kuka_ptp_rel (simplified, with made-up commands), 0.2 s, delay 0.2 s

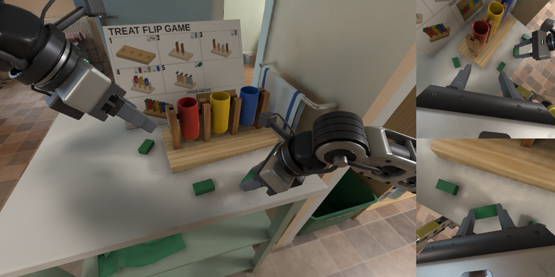R joints 47 57 -54 136 -119 76 23, 373 -130 23, 34 36 -87, 73 -68 1, 46. L joints 92 52 -66 127 -89 78 26, 396 91 195, 36 -45 -82, -78 -63 0, 62. Torso joints 347. Base. Camera 123 -7 377, 74 -6 -67, -9 -100 0

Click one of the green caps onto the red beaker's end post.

R: PTP_REL {A1 7.98, A2 -3.77, A3 0.98, A4 -4.89, A5 10.73, A6 3.41, A7 -9.17}
R: GRIP(34.7)
L: PTP_REL {A1 0.09, A2 -0.05, A3 0.04, A4 -0.04, A5 0.07, A6 0.07, A7 0.02}
